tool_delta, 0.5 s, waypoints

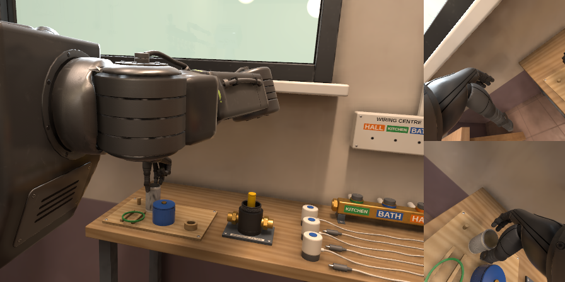R -149 309 850, 0 100 -1, 25 1 97, 54, tips 12 5 105, 20 73 105, 5 72 105, -8 34 55, -18 33 50. L -371 128 875, 0 100 0, -15 0 -99, 81, tips 13 10 103, 18 -89 104, 3 -90 105, -11 -90 102, -24 -88 86. Base. Camera 387, 1 20 98, 100 -5 0

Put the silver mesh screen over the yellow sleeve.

R500500511500500500484t500508500i500491500m500490500r500500500l500500500 L500500500500500500500 B500500500
